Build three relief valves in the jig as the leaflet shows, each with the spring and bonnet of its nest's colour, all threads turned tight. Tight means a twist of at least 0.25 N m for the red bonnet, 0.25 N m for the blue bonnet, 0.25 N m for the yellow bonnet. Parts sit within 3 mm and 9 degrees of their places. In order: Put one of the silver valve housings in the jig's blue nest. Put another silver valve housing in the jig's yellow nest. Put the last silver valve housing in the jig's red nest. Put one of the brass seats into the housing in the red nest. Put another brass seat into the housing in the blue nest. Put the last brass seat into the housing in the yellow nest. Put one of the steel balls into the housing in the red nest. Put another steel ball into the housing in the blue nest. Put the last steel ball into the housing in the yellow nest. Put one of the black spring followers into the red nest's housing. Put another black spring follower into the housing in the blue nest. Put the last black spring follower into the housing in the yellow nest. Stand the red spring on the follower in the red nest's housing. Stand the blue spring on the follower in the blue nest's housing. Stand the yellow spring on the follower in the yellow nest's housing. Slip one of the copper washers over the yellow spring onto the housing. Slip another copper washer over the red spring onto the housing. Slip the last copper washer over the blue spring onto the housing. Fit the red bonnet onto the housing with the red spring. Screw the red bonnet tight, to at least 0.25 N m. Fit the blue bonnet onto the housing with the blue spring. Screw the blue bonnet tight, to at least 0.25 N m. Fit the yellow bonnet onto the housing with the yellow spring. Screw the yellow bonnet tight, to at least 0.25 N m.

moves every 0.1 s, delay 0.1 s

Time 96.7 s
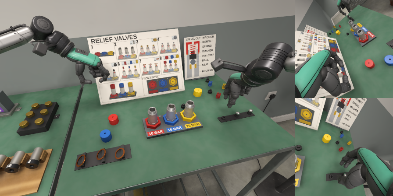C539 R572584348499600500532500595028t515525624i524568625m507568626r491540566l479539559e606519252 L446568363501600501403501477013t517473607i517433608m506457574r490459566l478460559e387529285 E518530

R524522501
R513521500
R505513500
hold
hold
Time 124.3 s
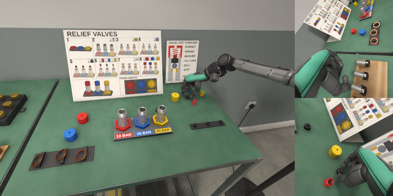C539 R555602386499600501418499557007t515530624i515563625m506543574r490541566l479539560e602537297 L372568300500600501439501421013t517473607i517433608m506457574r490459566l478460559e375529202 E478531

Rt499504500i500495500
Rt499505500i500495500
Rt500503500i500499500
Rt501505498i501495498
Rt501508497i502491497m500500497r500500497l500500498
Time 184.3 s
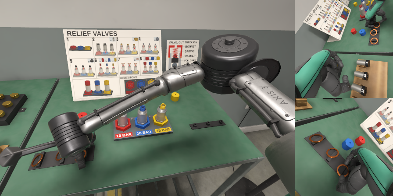C539 R454605307504599490457510590019t517522607i517568609m506544574r490540566l478539560e539529317 L372568300500600501439501421013t517473607i517433608m506457574r490459566l478460559e375529202 E478531

R500500500t500505499i501495499m500500497r500500497l501500497
Rm500500497r500500497l500500497
hold
Ri500494498m500500497r500500497l500501498
hold
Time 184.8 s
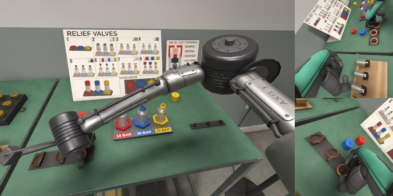C539 R454605307504599490457511590018t517523607i517569609m507544569r490540561l479539555e540530317 L372568300500600501439501421013t517473607i517433608m506457574r490459566l478460559e375529202 E478531

Rm500500497r500501498l500501498
R500499499
R500495499
R500491499
R500489500
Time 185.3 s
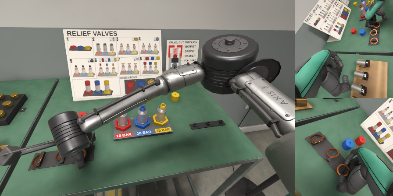C539 R454605307504599490457511590018t517523607i517569608m507544566r490541559l478540553e540529317 L372568300500600501439501421013t517473607i517433608m506457574r490459566l478460559e375529202 E478531

R504485502500497501500
R511478506500494504500
R520473512499492506500e542487500
R530473518498492507500e557489497
R538475522497492507500e567496492
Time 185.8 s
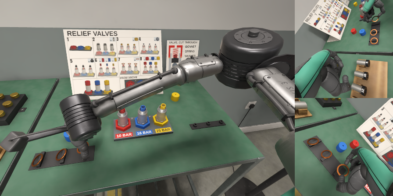C539 R458595309500599489450509586018t517523607i517569608m507544566r490541559l478540553e551525317 L372568300500600501439501421013t517473607i517433608m506457574r490459566l478460559e375529202 E478531

R542479525497492506500e568502486
R544481527497491506500e565505479
R544483527497491506500e563505473
R545485528497492506500
R546487528497492506500
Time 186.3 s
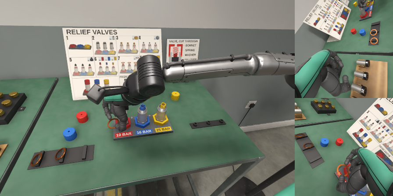C539 R480583322489598483436506576018t517523607i517569608m507544566r490541559l478540553e586525308 L372568299500600501439501421013t517473607i517433608m506457574r490459566l478460559e375529201 E478531

R546492528496491505500
R545492529496491505500
R543495528496491506500
R540499524496491506500
R533505519496491505500
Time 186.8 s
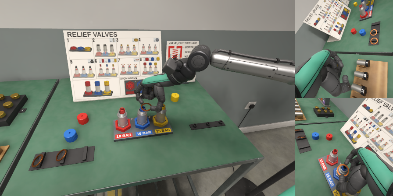C539 R504579338481595475424502565018t517523607i517569608m507544566r490541559l478540553e606532293 L372569300500600501439501421013t517473607i517433608m506457574r490459566l478460559e375529202 E478531

R524511515495491505500
R514511509496493504500
R505506504
hold
hold
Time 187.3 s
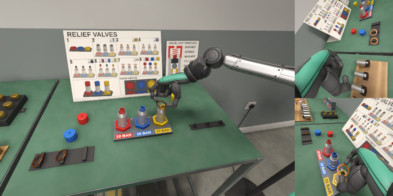C539 R516583344477591466417499556018t517523607i517569608m507544566r490541559l478540553e607535291 L372569300500600501439501421013t517473607i517433608m506457574r490459566l478460559e375529202 E478531

hold
hold
R502501501503501500500
R504502502505502500500
R503501501504501500500
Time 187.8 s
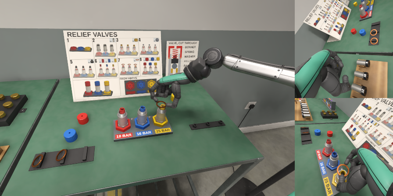C539 R516583345477592468417499556018t517523607i517569608m507544566r490541559l478540553e608535290 L372569300500600501439501421013t517473607i517433608m506457574r490459566l478460559e375529202 E478531

hold
hold
hold
R500502499505501495500
R500504498510501491500
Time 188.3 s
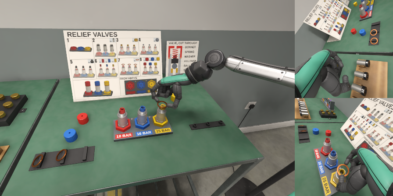C539 R517584345478593472418497557018t517523607i517569608m507544566r490541559l478540553e609535289 L372569300500600501439501421013t517473607i517433608m506457574r490459566l478460559e375529202 E478531

R500505497511500490500
R499506498511500492500
R499505499507500495500
R500504499
R501502501
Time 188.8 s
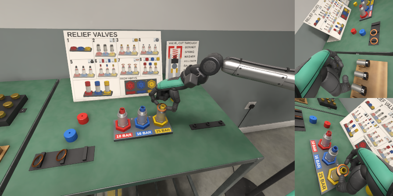C539 R517587345491599488418499557018t517523607i517569608m507544566r490541559l478540553e609535289 L372569300500600501439501421013t517473607i517433608m506457574r490459566l478460559e375529202 E478531

R501501502
R501501502499500501500
R501501501498500502500
R500502501498500502500
R500502501497500502500t500504499r500501499
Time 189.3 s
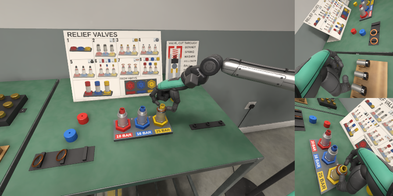C539 R517588346489598486418499557013t517525606i518564607m507544566r490541559l478540553e609535289 L372569300500600501439501421013t517473607i517433608m506457574r490459566l478460559e375529202 E478531

R500502500495500503500i500498499
R500503500495500503500i500498500
R499502500497500502500t501503499
Ri500498501
hold
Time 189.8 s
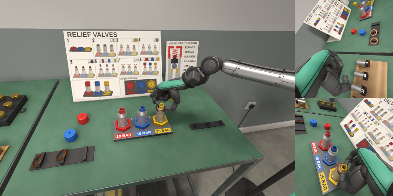C539 R517588346485597480418499557010t517528606i518563606m507544566r490542558l478540553e609535290 L372569300500600501439501421013t517473607i517433608m506457574r490459566l478460559e375530202 E478531

hold
R500500500
Ri500498500
Rt500502499
hold
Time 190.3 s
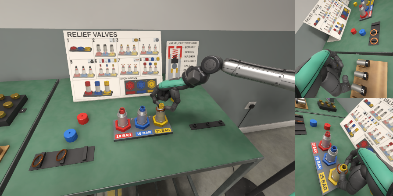C539 R517588346485597480418499557010t517528606i518563607m507544566r490542558l478540553e609535289 L372569300500600501439501421013t517473607i517433608m506457574r490459566l478460559e375530202 E478531

hold
hold
R499503500
R498505500
hold
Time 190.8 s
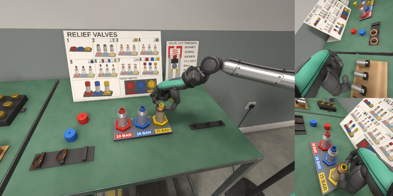C539 R517588346485597480418499557010t518528607i518563606m507544566r490542558l478540553e609535290 L372569300500600501439501421013t517473607i517433608m506457574r490459566l478460559e375530202 E478531

R499504499500500500500
hold
Rt499502499
hold
hold
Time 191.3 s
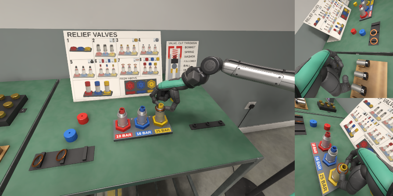C539 R517588346484597481418498557010t517528607i518563606m507544566r490542558l478540553e609535290 L372569300500600501439501421013t517473607i517433608m506457574r490459566l478460559e375530202 E478531

Rt499502498
Rt499501499
R500505500t500501500i500499500
R500506500t500499500i500501500
Rt500499500i500502500
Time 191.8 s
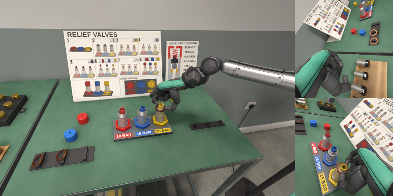C539 R517588346484597481418498557010t517528607i518563606m507544566r490542558l478540553e609535290 L372569300500600501439501421013t517473607i517433608m506457574r490459566l478460559e375530202 E478531

Rt500498500i500503501
Rt499497500i499504502
Rt499494500i498509503m500500501r500500501l500500501
Rt498491500i497516504m500500505r500498503l500499504
Rt499494499i497517503m500500506r500497504
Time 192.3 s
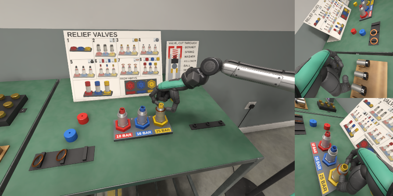C539 R517588346484597481418498557018t516522607i518566605m507544566r490542559l478540553e609536290 L372569300500600501439501421013t517473607i517433608m506457574r490459566l478460559e375530202 E478531

Ri498515503m500500506r500498504l500500503
Ri499505501l500500502
Ri500497500m500500502r500500502
Ri501495500r500500502l501500502
hold
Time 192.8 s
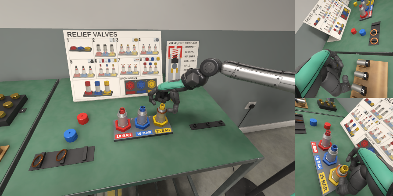C539 R517589346485597480418499557029t516518606i516579608m507544573r490539564l478539558e609536289 L372569300500600501439501421013t517473607i517433608m506457574r490459566l478460559e375529202 E478531

R501499499i500498500m500500501r500501501
Rr500501501l500499501
hold
hold
R496487498501502499500t500499501i500501500
R490474496501505497500
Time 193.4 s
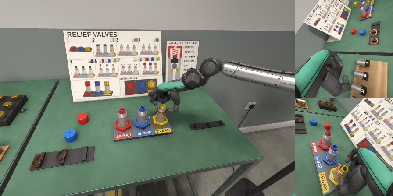C539 R517589345485597481418499557027t516518606i516576608m507544574r490540566l479539560e609536289 L372569300500600501439501421013t517473607i517433608m506457574r490459566l478460559e375529202 E478531

R478472490501506497500t500499500
R467478484502506497500
R458487480502506496500
R454496478501506496500e474489526
R453502478501506497500
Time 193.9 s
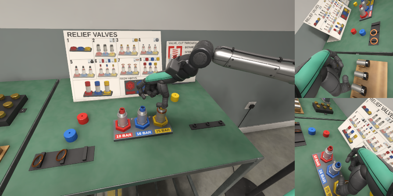C539 R503578339489598484424502565029t516517607i516577608m507544574r490540566l479539560e603532295 L372569300500600501439501421013t517473607i517433608m506457574r490459566l478460559e375530202 E478531

R453505478501506498500
R453508477501506498500
R453510477501507497500
R454512477501507497500e450492523
R454513478501506497500
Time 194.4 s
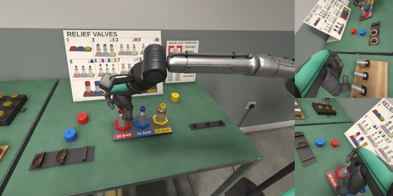C539 R477581327493599487432505573029t516517607i516577608m507544574r490540566l479539560e582528310 L372568300500600501439501421013t517473607i517433608m506457574r490459566l478460559e375529202 E478531

R454514478500506497500
R455515478500506497500
R455516478501506497500e440500505
R455516478501506497500
R456516479501506498500
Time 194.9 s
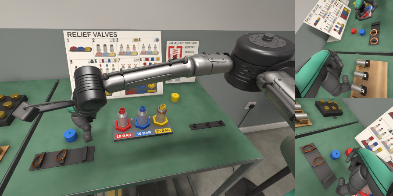C539 R453590316499599488442509581029t516517607i516577608m507544574r490540566l479539560e551527317 L372569300500600501439501421013t517473607i517433608m506457574r490459566l478460559e375529202 E478531

R457517479500506498500
R460516481500506497500e448508487
R465515483500506497500e453506484
R471512486500506497500e462508484
R478510489500506497500e471513486
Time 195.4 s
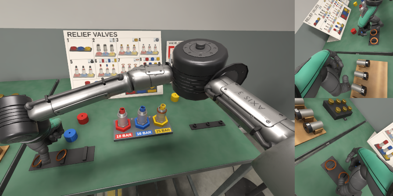C539 R430599305503599488452512587029t516517607i516577608m507544574r490540566l479539560e522531312 L372569300500600501439501421013t517473607i517433608m506457574r490459566l478460559e375529202 E478531

R488506493e484510492
Re496504498
hold
hold
hold
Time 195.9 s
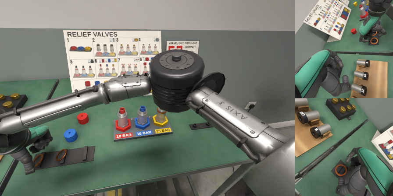C539 R424601302506599488457513589029t516517607i516577608m507544574r490540566l479539560e514535308 L372569300500600501439501421013t517473607i517433608m506457574r490459566l478460559e375529202 E478531

hold
R500500501
R499500502
hold
hold
hold
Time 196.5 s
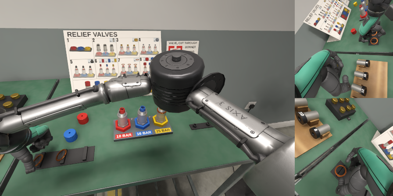C539 R424601303505599488457513589029t516517607i516577608m507544574r490540566l479539560e513535308 L372569300500600501439501421013t517473607i517433608m506457574r490459566l478460559e375529202 E478531

R501503498
R501506497501500500500e500509500
R501508498e501513500
R500508499e501513500
R500506500e501511500
R500504500e501510500
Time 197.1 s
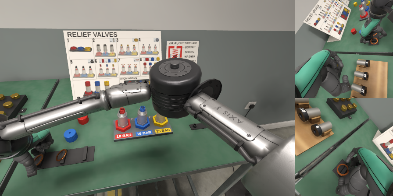C539 R424605302506599489457513589029t516517607i516577608m507544574r490540566l479539560e514540308 L372569300500600501439501421013t517473607i517433608m506457574r490459566l478460559e375529202 E478531

hold
R500500500500501501500
hold
R501500500500500500500
Rt500502500i500497500
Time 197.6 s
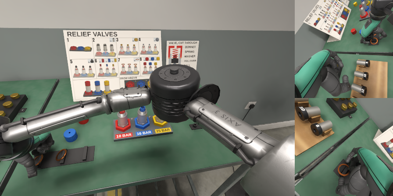C539 R424606302505599489457512590029t516517607i516577608m507544574r490540566l479539560e514542308 L372568300500600501439501421013t517473607i517433608m506457574r490459566l478460559e375529202 E478531

R500500500t501505500i501495500
Ri501495500e501506499
Rt501504500i501495500
Ri500495500
Rt500502500i500495500
R500500500i500495500
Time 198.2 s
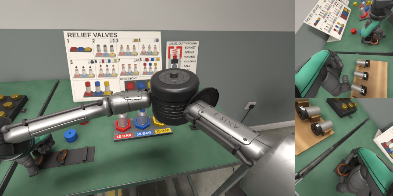C539 R424606302505599489457512589019t517522607i517570608m507544574r490540566l479539560e514544308 L372569300500600501439501421013t517473607i517433608m506457574r490459566l478460559e375530202 E478531

Rt500499499i501498499
Rt500502498i501496498m500500497r500501498l501501498
Rr500500497l501500497
Rt500504499i500496499m500500497l501500497
Rm500500497r500500497l500500497
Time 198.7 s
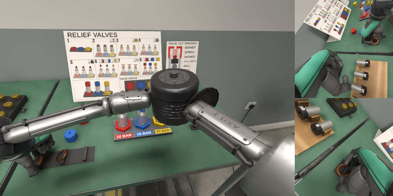C539 R424606302505599489457512589019t517522606i517568608m507544572r490541564l479539558e514544308 L372569300500600501439501421013t517473607i517433608m506457574r490459566l478460559e375530202 E478531

Ri501495498m500500497r500500497
Rm500500497l500500498
Ri501494498m500500497r499501498l500501498
hold
R500496500
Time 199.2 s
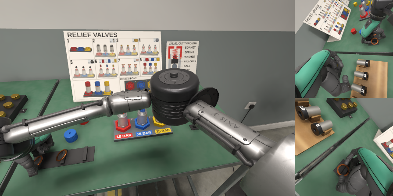C539 R424606302505599489457512589019t517522607i517569608m507544568r490540560l479540554e514544308 L372569300500600501439501421013t517473607i517433608m506457574r490459566l478460559e375530202 E478531

R501493500m500501499r500501499l500501499e502504501
R501490500e502506501
R502489500e503505501
R510486506499498504500
R520483512498497507500
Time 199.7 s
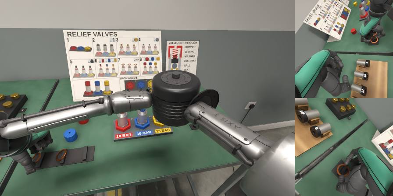C539 R425602302505599489457513589019t517523607i517569608m507545566r490542558l478541553e515545308 L372569300500600501439501421013t517473607i517433608m506457574r490459566l478460559e375529202 E478531

R529482518498497508500
R534481521498496508500
R537482523498496508500e555495513
R539482524498496507500e557495509
R540482525497496507500e558497504
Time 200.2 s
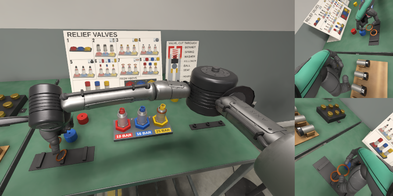C539 R439593311491599485450508586019t517523607i517569608m507545566r490542558l478541553e539545316 L372569300500600501439501421013t517473607i517433608m506457574r490459566l478460559e375530202 E478531

R540484525497496507500e558499498
R540484526497496508500e557498493
R541485526497496508500e555498488
R541487526497496507500e552499485
R540488525497496507500e547498482
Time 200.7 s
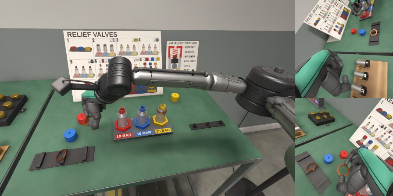C539 R461584325478595480443504582019t517523607i517569608m507545566r490542558l478541553e571543315 L372569300500600501439501421013t517473607i517433608m506457574r490459566l478460559e375530202 E478531

R537494523496496507500e541500481
R533497521496496507500
R525504516496496507500
R517509511496497507500
R509508506498498504500
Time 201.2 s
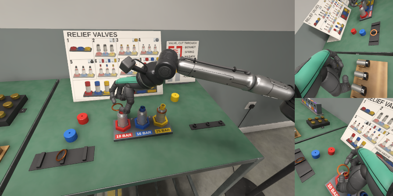C539 R479581336467590472436501577019t517523607i517569608m507545566r490542558l478541553e591544305 L372569300500600501439501421013t517473607i517433608m506457574r490459566l478460559e375530202 E478531

hold
R500500500500500500500
hold
R500500499
R500501499504501498500
R499503499508501496500
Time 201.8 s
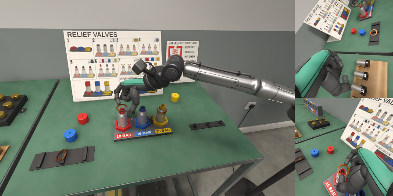C539 R482583338464588470435500576019t517523607i517569608m507545566r490542558l478541553e594545303 L372569300500600501439501421013t517473607i517433608m506457574r490459566l478460559e375529202 E478531

R499503498510501495500
R499503498510500495500
R499505498510500493500
R499507498509500491500
R499505499506500494500
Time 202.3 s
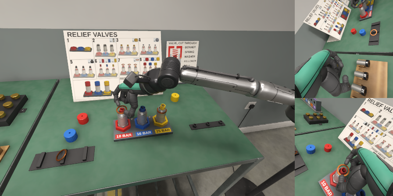C539 R481585338473595486435493576019t517523607i517569608m507545566r490542558l478541553e592544304 L372569300500600501439501421013t517473607i517433608m506457574r490459566l478460559e375530202 E478531

R499503500
R501502501
R502502501
R502501501499500501500
R501501501
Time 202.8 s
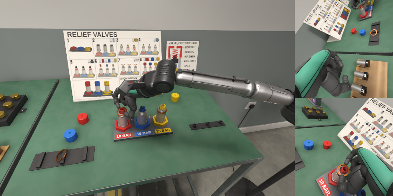C539 R482587338478597491435493576019t517523607i517569608m507545566r490542558l478541553e591545305 L372569300500600501439501421013t517473607i517433608m506457574r490459566l478460559e375529202 E478531

R501502501499500501500
R500502501
R500502500499500501500
R500502499499500501500
R500501500499500501500
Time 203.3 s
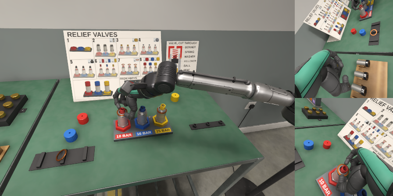C539 R482588338477597489435493576019t517523607i517569608m507545566r490542558l478541553e592545305 L372569300500600501439501421013t517473607i517433608m506457574r490459566l478460559e375529202 E478531

R500500500
hold
hold
Rt498502499i501494497
Rt499502499i501495498
R500500500t500501500i500498500
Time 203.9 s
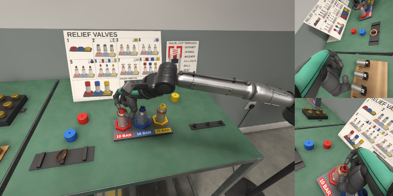C539 R482589338476596488435493576019t517523607i517569608m507545566r490542558l478541553e592545305 L372569300500600501439501421013t517473607i517433608m506457574r490459566l478460559e375529202 E478531

R500501500t501499500i500501500
Rt500498500i500502500
Rt500497500i500503500
Rt499495500i499507500m500499503r500500502l500500502
Ri499506499m500499505r500500503l500500503
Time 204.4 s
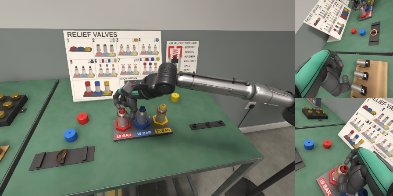C539 R482589338476596488435493576022t517521607i517571609m507545566r490542558l478541553e592545305 L372569300500600501439501421013t517473607i517433608m506457574r490459566l478460559e375529202 E478531

Rt499498499m500500506r500500504l501498505
Rm500500505r500500503l501498503
Rl501499503
Rr500500502l500500502
R499498498t500499500i500501500m500500501
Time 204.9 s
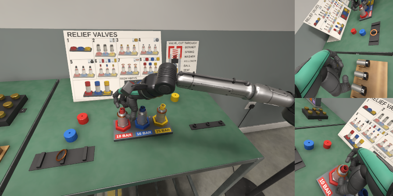C539 R482589338476596488435493576028t516517606i516577608m507544573r490542563l479539558e592545305 L372569300500600501439501421013t517473607i517433608m506457574r490459566l478460559e375529202 E478531

R491492493500500497500
R481486486500500494500r500499501e477492515
R469489478500500492500
R461498472501500492500r500499501
R457505468501500493500
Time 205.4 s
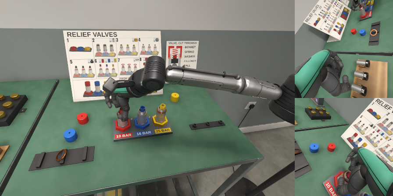C539 R474585333483598488435498576029t516517607i516577608m507544574r490541565l478539559e583543310 L372569300500600501439501421013t517473607i517433608m506457574r490459566l478460559e375529202 E478531

R456509467500500493500
R457513467500500493500e442501511
R458516469500499493500e442501506
R462518472500499493500e446503501
R467521475500500493500
